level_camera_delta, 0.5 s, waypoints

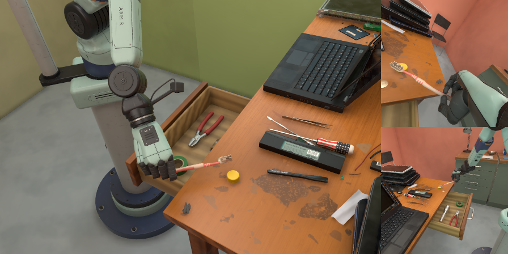R -112 639 498, 11 99 -11, 33 -14 -94, 0, tips 18 36 106, 19 56 108, 6 45 63, -10 43 56, -22 41 51. Camera 1447, -7 70 71, 100 10 0

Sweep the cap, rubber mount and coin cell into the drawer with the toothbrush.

R500514499500497498500t503519488i503483487m500500500r500499501l500500500
